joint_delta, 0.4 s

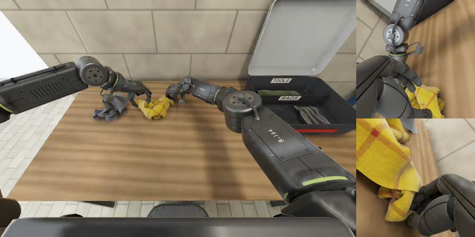R joints 78 -1 -109 31 -50 28 123, 693 39 12, 25 3 -97, 43 89 14, 0, tips 13 37 102, 19 50 105, 6 49 104, -9 36 47, -18 35 43. L joints 89 58 -90 110 96 -50 -10, 506 148 167, 3 -5 -100, -51 86 -6, 35, tips 12 -16 105, 20 -63 105, 5 -63 105, -8 -34 55, -18 -32 50. Torso joints 705. Base. Head 0 52. Camera 128 1 548, 61 0 -79, 0 -100 0

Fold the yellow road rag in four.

R525532473559488496540500t502513494i499491497m499492497r500500500l501499501 L501500500501499500501499t500501500i500500500m500500500r500500499l500500500 B500500500
